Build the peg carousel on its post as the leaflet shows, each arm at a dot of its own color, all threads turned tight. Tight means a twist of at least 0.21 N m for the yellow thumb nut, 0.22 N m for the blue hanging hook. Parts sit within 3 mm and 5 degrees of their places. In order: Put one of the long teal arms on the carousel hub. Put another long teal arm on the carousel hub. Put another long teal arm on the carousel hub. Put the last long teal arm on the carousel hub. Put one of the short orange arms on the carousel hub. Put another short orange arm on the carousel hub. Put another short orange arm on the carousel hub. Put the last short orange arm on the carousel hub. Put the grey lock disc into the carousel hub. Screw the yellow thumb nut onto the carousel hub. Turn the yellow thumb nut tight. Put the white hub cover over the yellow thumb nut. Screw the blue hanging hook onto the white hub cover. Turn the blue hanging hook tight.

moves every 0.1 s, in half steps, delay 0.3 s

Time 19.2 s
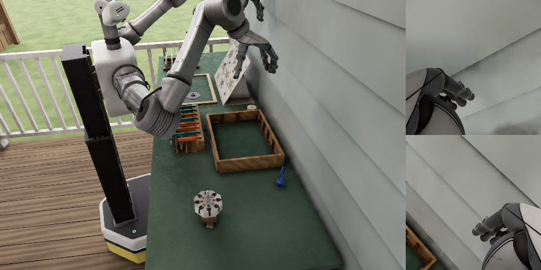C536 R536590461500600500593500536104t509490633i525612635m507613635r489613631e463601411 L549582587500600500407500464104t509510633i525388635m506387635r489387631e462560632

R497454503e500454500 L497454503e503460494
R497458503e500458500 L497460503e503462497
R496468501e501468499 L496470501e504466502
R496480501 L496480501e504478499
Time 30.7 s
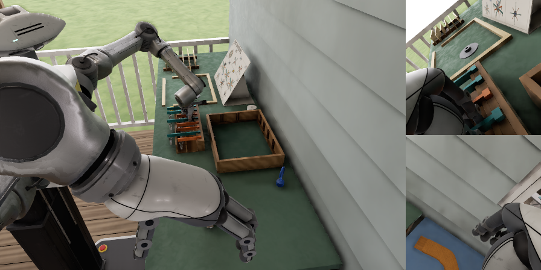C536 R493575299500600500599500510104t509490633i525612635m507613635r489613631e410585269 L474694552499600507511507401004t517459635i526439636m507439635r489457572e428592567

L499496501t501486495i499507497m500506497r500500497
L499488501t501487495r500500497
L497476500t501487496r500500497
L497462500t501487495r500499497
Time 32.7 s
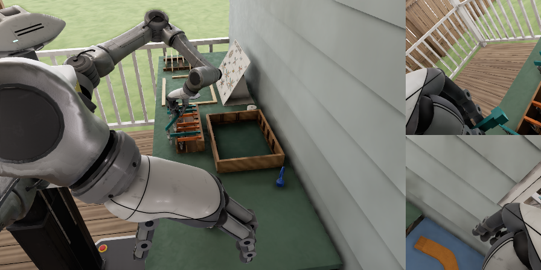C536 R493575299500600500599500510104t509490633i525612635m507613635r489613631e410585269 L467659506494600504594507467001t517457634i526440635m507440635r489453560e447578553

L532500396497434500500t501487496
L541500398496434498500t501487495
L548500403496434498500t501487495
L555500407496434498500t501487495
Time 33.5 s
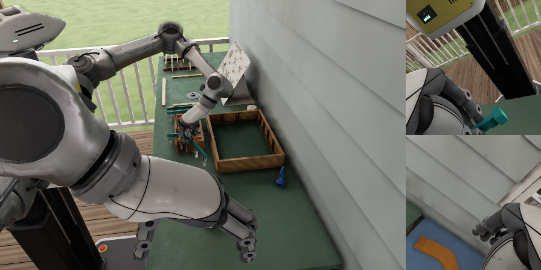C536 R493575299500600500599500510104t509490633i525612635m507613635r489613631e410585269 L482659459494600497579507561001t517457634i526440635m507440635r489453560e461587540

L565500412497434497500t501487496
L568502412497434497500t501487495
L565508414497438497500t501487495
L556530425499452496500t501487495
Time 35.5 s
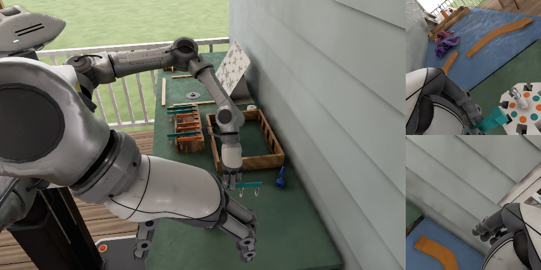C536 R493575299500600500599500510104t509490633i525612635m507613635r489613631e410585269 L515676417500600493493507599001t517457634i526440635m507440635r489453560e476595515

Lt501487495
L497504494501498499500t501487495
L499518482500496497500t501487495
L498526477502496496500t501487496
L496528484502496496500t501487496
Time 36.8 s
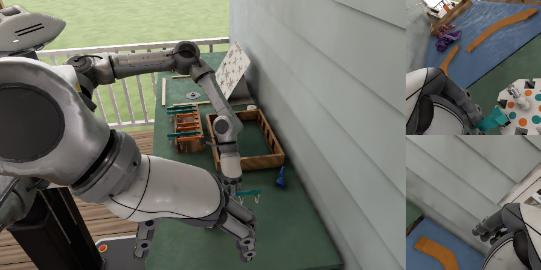C536 R493575299500600500599500510104t509490633i525612635m507613635r489613631e410585269 L514683413503600494489506599001t517457634i526440635m507440635r489453560e478597510

L497506503t501487495
L497504503t501487495
L496504501t501487496i499507498
L497506500t501487496
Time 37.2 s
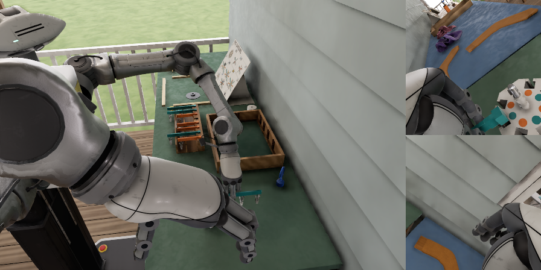C536 R493575299500600500599500510104t509490633i525612635m507613635r489613631e410585269 L515683412504600494489507599001t517457634i526440635m507440635r489453560e478598510

L499508501t501487496
L497508503t501487495
L497508503t501487495
L499508501t501487495
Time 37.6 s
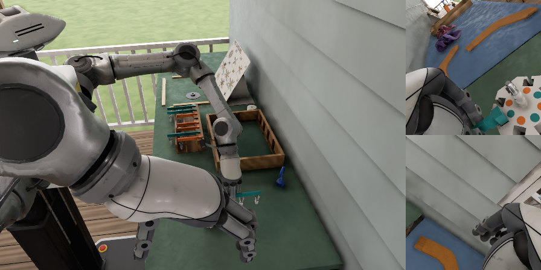C536 R493575299500600500599500510104t509490633i525612635m507613635r489613631e410585269 L515685412504600494489507599001t517457634i526440635m507440635r489453560e478599510

L497508500t501487495
L497508500t501487495
L497508503t501487495
L497506503t501487495
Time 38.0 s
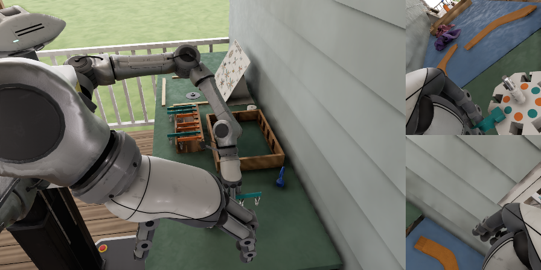C536 R493575299500600500599500510104t509490633i525612635m507613635r489613631e410585269 L515687412504600494489507599001t517457634i526440635m507440635r489453560e478601510

Lt501487495
Lt501487495
Lt501487495
Lt501487495
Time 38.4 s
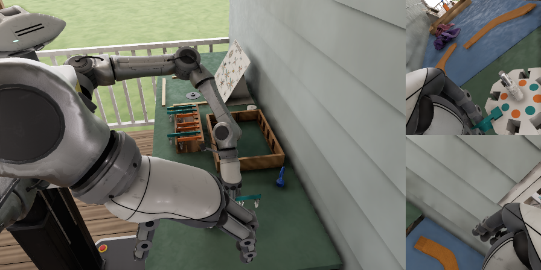C536 R493575299500600500599500510104t509490633i525612635m507613635r489613631e410585269 L515689412504600493489507599001t517457634i526440635m507440635r489453560e478602509

Lt500493498i499503499m500503499
Lt500500501i500500501m500501500
Lt500501500i500499500m500499500
hold
Lt500500499i500499499m500499499
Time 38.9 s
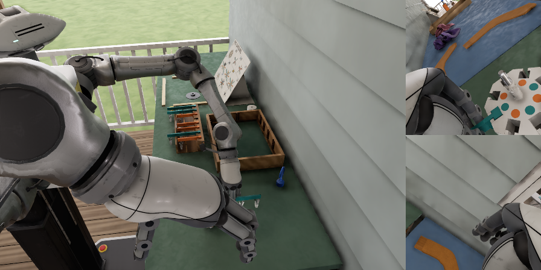C536 R493575299500600500599500510104t509490633i525612635m507613635r489613631e410585269 L514689412504600494489507599002t517458634i526440636m507439635r489453560e478602509

Lt500501500i500498500m500499500
Lt499505500i500495500m500495500r500500501
Lt499506500i500495500m500495500r500502505
Lm500497500r500503507
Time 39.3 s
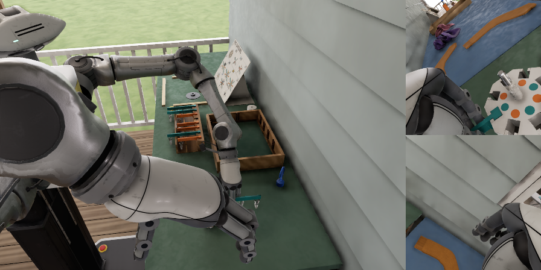C536 R493575299500600500599500510104t509490633i525612635m507613635r489613631e410585269 L514689412504600494489507599005t517459634i526438635m507438635r489453560e478602509

Lr500502507
L497490503r500501505
L497474503r500500504
L497452503500506500500
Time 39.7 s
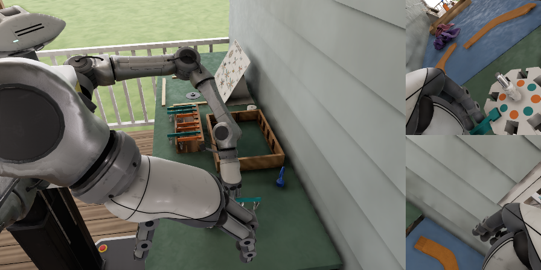C536 R493575299500600500599500510104t509490633i525612635m507613635r489613631e410585269 L514689412504600494489507599016t516465634i526433635m507433635r489456565e478602509

L497432506500518500500
L494426520500532500500
L486430541499550501500
L480444560500562503500
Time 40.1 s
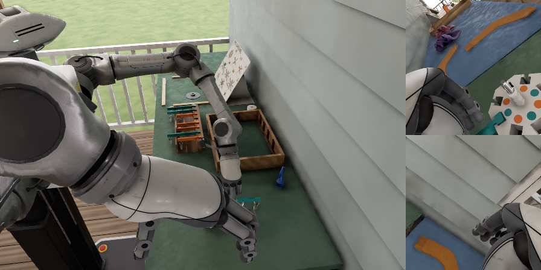C536 R493575299500600500599500510104t509490633i525612635m507613635r489613631e410585269 L514684413504600493491507599016t516466634i526433635m507433635r489456571e478598510

L475462576500564503500
L472480581501564501500
L470492585501566501500
L470498585503566503500
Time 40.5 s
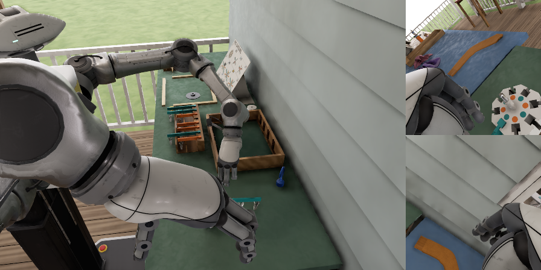C536 R493575299500600500599500510104t509490633i525612635m507613635r489613631e410585269 L512669420501600492525507597016t516466634i526433635m507433635r489456571e475596516

L470500585503564503500
L470500585503564503500
L469500587503566503500
L469500587504566502500
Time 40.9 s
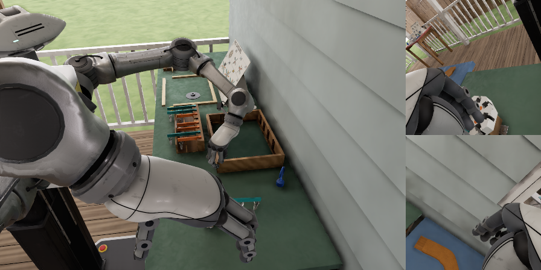C536 R493575299500600500599500510104t509490633i525612635m507613635r489613631e410585269 L506667438498600493568507573016t516466634i526433635m507433635r489456571e474597520

L469500587504566502500e499476501
L469500587503566503500
L470498585503566500500
L469500584503566500500
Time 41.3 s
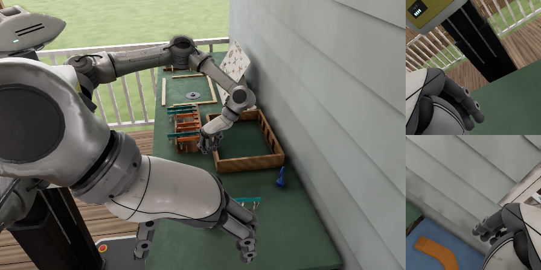C536 R493575299500600500599500510104t509490633i525612635m507613635r489613631e410585269 L499667457495600495594506533016t516466634i526433635m507433635r489456571e472595523

L469500587504564502500
L469500587504564502500
L468500585503566500500
L468498585503566500500e477456525
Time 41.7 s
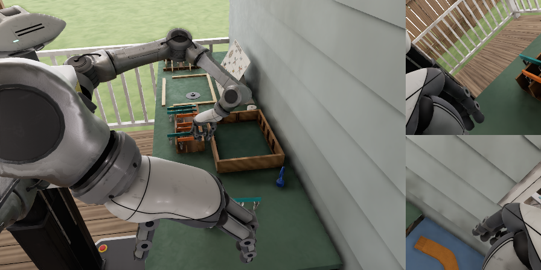C536 R493575299500600500599500510104t509490633i525612635m507613635r489613631e410585269 L493667475494600499598506484016t516466634i526433635m507433635r489456571e470589527

L469498587503564500500e472444523
L469500587503564500500e465454533
L468506585503566500500e459468541
L469520581503566500500
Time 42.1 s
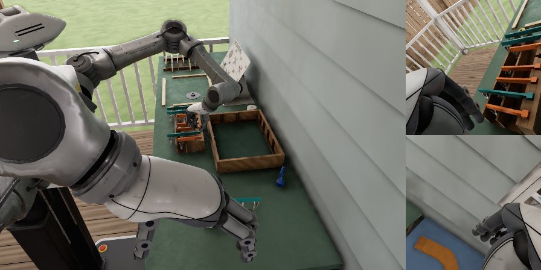C536 R493575299500600500599500510104t509490633i525612635m507613635r489613631e410585269 L486667494495600503579506439016t516466634i526433635m507433635r489456571e464581535

L472540576503564500500
L478562556503554500500
L485584533501538501500
L492586515500520500500e514558500
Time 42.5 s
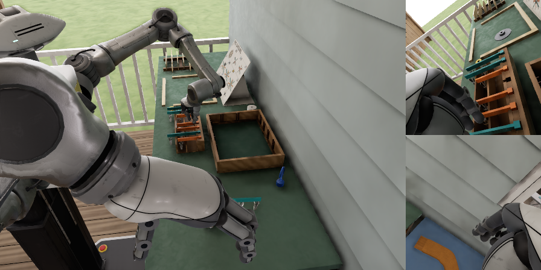C536 R493575299500600500599500510104t509490633i525612635m507613635r489613631e410585269 L480669512497600506540506409016t516466634i526433635m507433635r489456571e455574544

L497568506501508499500
L497548503
L496534501
L496520501
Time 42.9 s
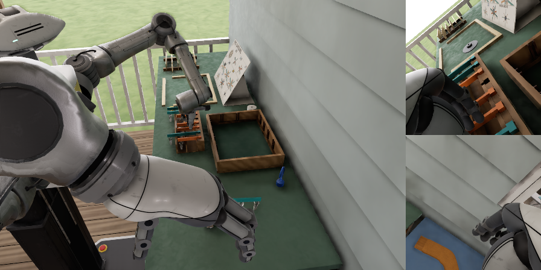C536 R493575299500600500599500510104t509490633i525612635m507613635r489613631e410585269 L477687520499600507511507401016t516466634i526433635m507433635r489456571e454584547

L496510501
hold
hold
hold
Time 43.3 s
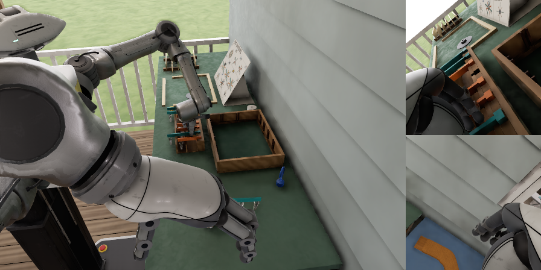C536 R493575299500600500599500510104t509490633i525612635m507613635r489613631e410585269 L477693520499600508511508401016t516466634i526433635m507433635r489456571e455587546

L499498501
hold
L500498500
hold
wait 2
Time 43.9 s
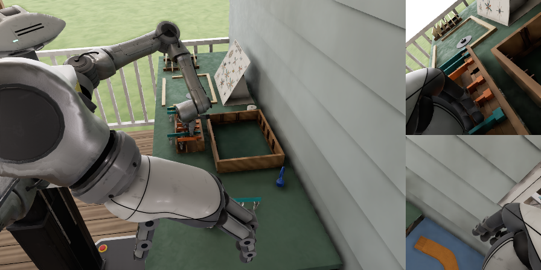C536 R493575299500600500599500510104t509490633i525612635m507613635r489613631e410585269 L477694520499600507511507401016t516466634i526433635m507433635r489456571e455587546

Lt500497500i500504500m500502500
Lt501496500i500505500m500504500
Lt501496500i500505500
Lt501496500i500505500m500504500
Li500505500m500504501
Lt501497501i500506500m500504501
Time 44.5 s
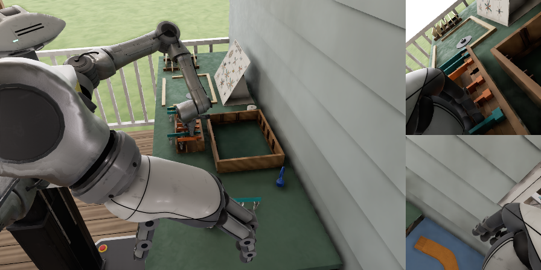C536 R493575299500600500599500510104t509490633i525612635m507613635r489613631e410585269 L478694520499600507511507401010t516463634i526437636m507436635r489456571e456587546

Lt500501500i499501499m500505500
Lt500498499i499503499m500502499
Lt501492497i498506498m499503498r500500498
Lt501486495i498508497m499504497r500500497
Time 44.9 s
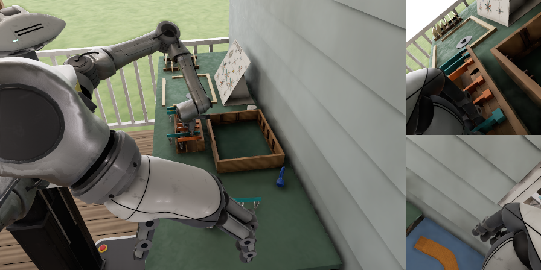C536 R493575299500600500599500510104t509490633i525612635m507613635r489613631e410585269 L478694520499600507511508401004t517460635i527441637m507440636r489456571e455587546

L499494501t501485495i498508497m499505497r500500497
L499484501t501486495i498508497r500500497
L496472501t501486495r500500497
L496462501t501486496r500500497
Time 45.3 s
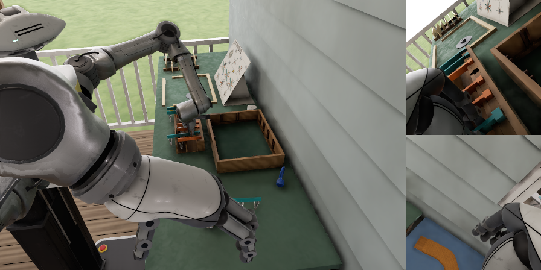C536 R493575299500600500599500510104t509490633i525612635m507613635r489613631e410585269 L478694520499600507511507401002t517460634i526441636m507442635r489456569e456587546

L499442501t501487496r500499497
L499420501t501487496r500499497
L497404491t500487495r500499497
L498396472t500487495r500499497
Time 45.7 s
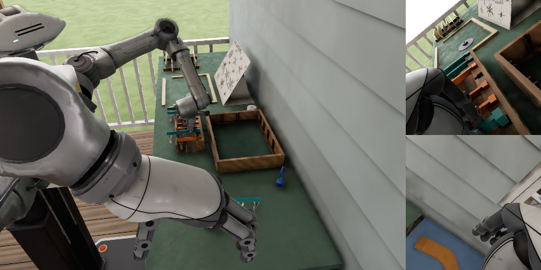C536 R493575299500600500599500510104t509490633i525612635m507613635r489613631e410585269 L477688520499600507511507401001t517459634i525441636m506442635r489456565e454584547

L499410443t500487495r500499498e512450469
L500440412t500487496r500499499
L501466392t500487496
L500486383t500487496e574502412
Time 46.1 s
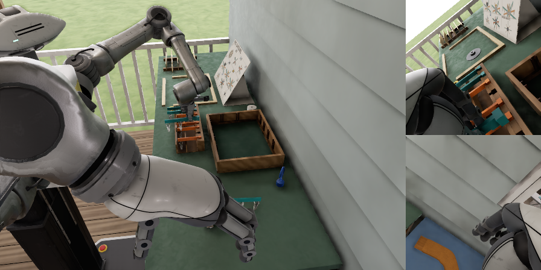C536 R493575299500600500599500510104t509490633i525612635m507613635r489613631e410585269 L477668517500600507511507401001t517459634i525441636m506441635r489455561e449572549

L498498381t500487495e573490391
L497500382t500487495e565492385
L498500381t499487495e556506390
L498500381t499487495m500505498e549516394
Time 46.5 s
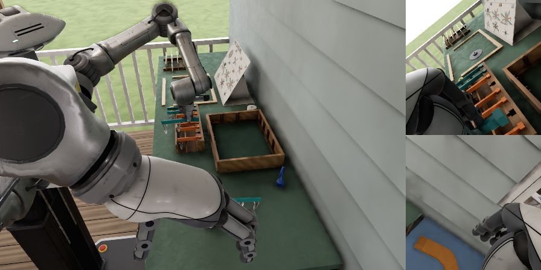C536 R493575299500600500599500510104t509490633i525612635m507613635r489613631e410584269 L478659495500600508511508401001t517459634i525441636m506441635r489454560e461568534

L495500381t499487496e538500382
L497502382t499487496e528494378
L498502381t499487496e521504382
L498500381t499487495e515516390
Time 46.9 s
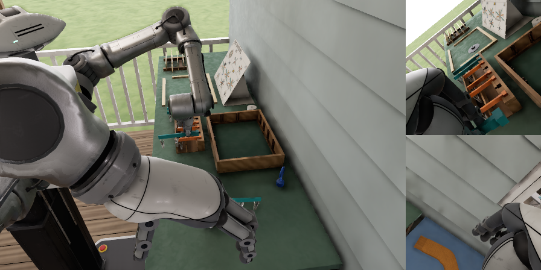C536 R493575299500600500599500510104t509490633i525612635m507613635r489613631e410584269 L478659466499600508511508401001t517459634i525441636m506441635r489454560e475567502

L498500381t499487495e509520393
L498502381t499487495e498510384
L497510382t499487495e488504379
L497522385t498487495e485522385
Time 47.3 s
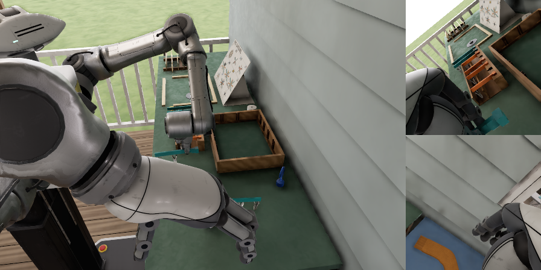C536 R493575299500600500599500510104t509490633i525612635m507613635r489613631e410584269 L478659443499600508511508401001t517459634i525441636m507441635r489454560e478568483

L496546405t498487495
L498574439t498487495i499508497
L498580472t498487495
L497566491t498487495
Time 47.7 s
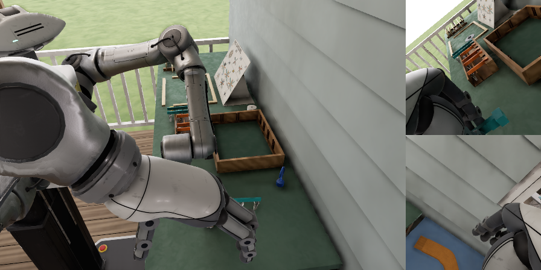C536 R493575299500600500599500510104t509490633i525612635m507613635r489613631e410584269 L478661417499600508511509401001t517459634i525441636m507441635r489454560e476571458

L497548500t498487495
L496534501t498486496
L496522501t498486496
Lt498486496
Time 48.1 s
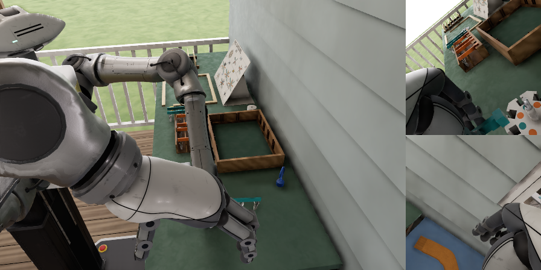C536 R493575299500600500599500510104t509490633i525612635m507613635r489613631e410584269 L478677408499600508511508401001t517459634i526442636m507441635r489454560e476583448

L499500501t498486495
Lt498487495
Lt498487495
L499498501500500503500t498487495
